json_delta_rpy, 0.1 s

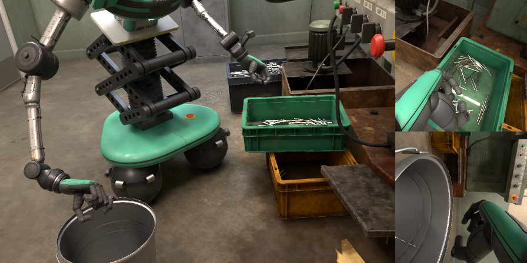R 478 -480 308, 79 -13 -60, 29 94 17, 14, tips 17 26 106, 17 67 108, 6 43 74, -10 40 66, -22 39 60. L 336 331 405, 59 -30 -75, -7 -94 33, 6, tips 18 -32 106, 18 -62 108, 7 -44 74, -10 -40 66, -21 -39 60. Camera 1310 -720 952, -72 52 -46, 62 77 -10

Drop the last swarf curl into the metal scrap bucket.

{"right": {"position": {"x": -2.0, "y": 0.0, "z": 10.6}, "grip": 0.21, "thumb": {"thumb_x": -1.0, "thumb_y": -4.8, "thumb_z": -0.2}, "index": {"index_x": -0.9, "index_y": 6.0, "index_z": -0.9}}, "left": {"grip": 0.13, "thumb": {"thumb_x": -0.7, "thumb_y": 6.1, "thumb_z": 1.7}, "index": {"index_x": -1.3, "index_y": -5.4, "index_z": -0.2}}}
